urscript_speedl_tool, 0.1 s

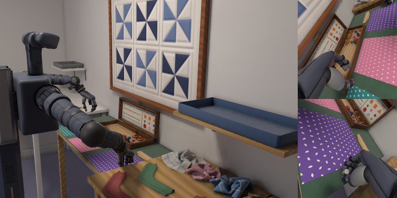R -126 690 1353, 0 100 0, 30 0 95, 7, tips 15 37 124, 24 59 125, 6 59 125, -9 40 60, -21 40 55. L -408 527 1900, 0 100 0, -98 0 21, 29, tips 14 -25 125, 24 -69 125, 7 -69 125, -10 -40 66, -21 -39 60. Base. Camera 705, 0 23 97, 100 -1 0

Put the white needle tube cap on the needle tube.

speedl(in_tool([-0.001, 0.000, -0.048, 0.00, 0.00, 0.00]), a=5) # right
rq_move(255) # right
set_thumb([0.000, 0.000, 0.000]) # right
set_index([0.000, 0.000, 0.000]) # right
set_middle([0.000, 0.000, 0.000]) # right
set_ring([0.001, 0.000, -0.017]) # right
set_little([0.000, 0.005, -0.013]) # right
speedl(in_tool([0.000, 0.000, 0.000, 0.00, 0.00, 0.00]), a=5) # left
rq_move(177) # left
set_thumb([0.000, 0.000, 0.000]) # left
set_index([0.000, 0.000, 0.000]) # left
set_middle([0.000, 0.000, 0.000]) # left
set_ring([0.000, 0.000, 0.000]) # left
set_little([0.000, 0.000, 0.000]) # left
set_base([0.000, 0.000, 0.00])
